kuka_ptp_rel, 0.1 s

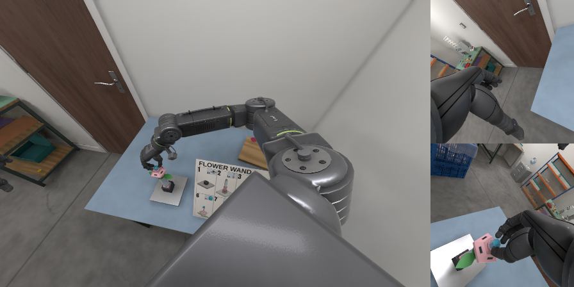R joints 60 48 -75 113 67 -53 3, 473 -83 246, 1 0 -100, 50 86 1, 15, tips 14 26 105, 20 55 105, 6 52 105, -9 36 47, -18 35 43. L joints 114 49 -110 105 73 -64 62, 575 198 425, 0 0 -100, -100 0 0, 81, tips 13 10 103, 18 -89 104, 3 -90 105, -11 -90 102, -24 -88 86. Torso joints 838. Base. Head -44 51. Camera 109 -53 742, 44 -44 -78, -70 -72 0

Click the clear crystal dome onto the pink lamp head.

R: PTP_REL {A1 0.02, A2 1.02, A3 1.03, A4 0.72, A5 0.66, A6 -0.19, A7 3.24}
R: GRIP(31.2)
R: SET_thumb({thumb_x -0.6, thumb_y -6.3, thumb_z 0.0})
R: SET_index({index_x 0.0, index_y 6.3, index_z 0.0})
R: SET_middle({middle_x 0.0, middle_y 6.2, middle_z 0.0})
R: SET_ring({ring_x 0.1, ring_y -0.6, ring_z 1.7})
R: SET_little({little_x -0.2, little_y -0.5, little_z 1.0})
